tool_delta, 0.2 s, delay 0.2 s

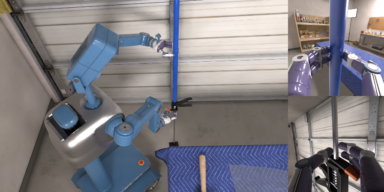R 88 1630 1107, 66 25 71, -74 2 68, 13, tips 0 -15 145, 12 13 147, -12 19 147. L 91 1014 1116, 79 0 -61, -61 0 -79, 24, tips 0 21 145, 12 -20 146, -12 -20 147. Camera 2216, -7 78 62, 100 9 0

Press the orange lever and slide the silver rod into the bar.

R535501510500501502487t500505499i500496499m500496499 L459501500500500500485t500478490i500516494m500517493
